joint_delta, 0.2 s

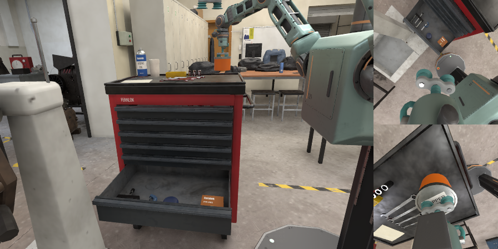R joints 155 25 -50 72 -16 -73 67, 424 -677 697, 0 0 -100, -96 28 0, 0. L joints 160 -9 51 67 74 -82 96, 452 -17 846, 5 -10 -99, -87 -49 1, 40. Torso joints 545. Camera 401 677 728, 17 -93 -32, -98 -17 -3

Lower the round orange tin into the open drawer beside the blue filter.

R518437528584519529534500 L500502503502502503500500
